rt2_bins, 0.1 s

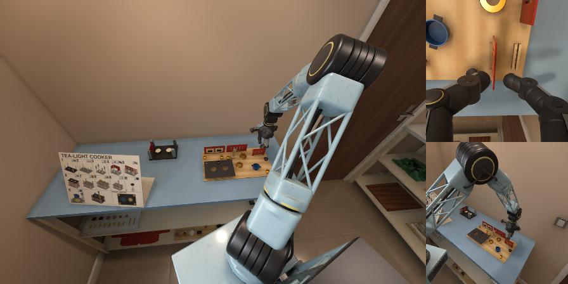R 526 -463 1008, 8 -3 -100, 93 -37 8, 17, tips 0 -21 175, 30 122 159, 0 19 178, -30 124 157. Base. Camera 12 165 1758, 63 -33 -70, -46 -89 0

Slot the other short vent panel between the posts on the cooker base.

0 128 128 128 129 128 128 227 128 128 128 128 128 128 128 128 128 128 128 128 128 128 128
